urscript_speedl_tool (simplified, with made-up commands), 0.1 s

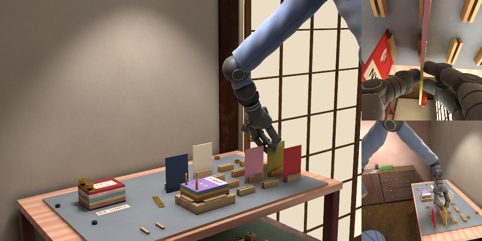R 327 426 1588, 41 87 28, -57 0 82, 0, tips 0 -12 177, 15 10 178, -15 11 178. Base. Camera 552, 0 20 98, 100 2 0

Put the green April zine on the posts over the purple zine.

speedl(in_tool([-0.071, -0.002, -0.123, -0.05, 0.03, -0.02]), a=5)
rq_move(255)
set_thumb([0.000, 0.031, -0.017])
set_index([0.000, -0.027, -0.012])
set_middle([0.000, -0.021, -0.012])
set_base([0.000, 0.000, 0.00])
